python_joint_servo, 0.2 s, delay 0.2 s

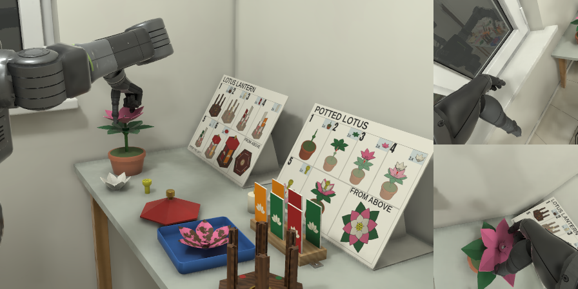R joints 101 36 -113 75 -114 61 -105, 639 -271 184, 0 0 -100, 91 -42 0, 54, tips 15 -2 125, 15 90 125, 6 44 65, -10 42 58, -22 41 53. L joints 91 61 -60 126 74 -97 59, 411 237 356, 0 0 -100, -100 0 0, 96, tips 15 12 123, 21 -106 124, 4 -106 125, -13 -107 122, -28 -104 102. Torso joints 333. Camera -967 -557 591, 95 0 -30, 0 -100 0
right.servo_j([1.756, 0.625, -1.976, 1.315, -1.996, 1.063, -1.831])
right.gripper.move(0.054)
right.move_thumb(0.015, -0.002, 0.125)
right.move_index(0.015, 0.090, 0.125)
right.move_middle(0.006, 0.044, 0.065)
right.move_ring(-0.010, 0.042, 0.058)
right.move_little(-0.022, 0.041, 0.053)
left.servo_j([1.585, 1.063, -1.048, 2.198, 1.294, -1.696, 1.038])
left.gripper.move(0.096)
left.move_thumb(0.015, 0.012, 0.123)
left.move_index(0.021, -0.106, 0.124)
left.move_middle(0.004, -0.106, 0.125)
left.move_ring(-0.013, -0.107, 0.122)
left.move_little(-0.028, -0.104, 0.102)
torso.move(0.333)

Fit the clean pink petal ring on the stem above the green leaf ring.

right.servo_j([1.736, 0.622, -1.981, 1.310, -2.013, 1.048, -1.816])
right.gripper.move(0.039)
right.move_thumb(0.015, 0.003, 0.125)
right.move_index(0.015, 0.086, 0.126)
right.move_middle(0.006, 0.044, 0.066)
right.move_little(-0.021, 0.041, 0.054)
